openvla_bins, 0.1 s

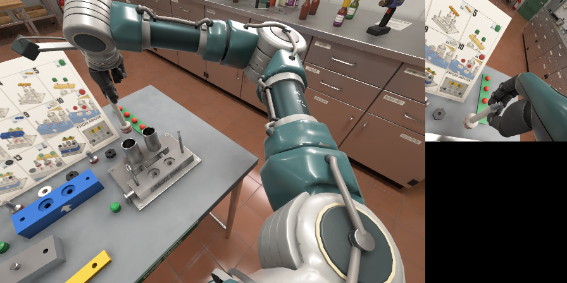R -259 -116 501, -2 67 74, -52 -64 57, 5, tips 14 36 124, 24 60 125, 6 52 124, -10 40 59, -21 40 53. Base. Head -47 49. Camera 1345, 0 -66 -75

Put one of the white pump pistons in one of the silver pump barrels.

140 125 118 128 129 128 0 128 129 128 128 128 128 128 128 128 128 128 128 128 128 128 128 128 128 128 128
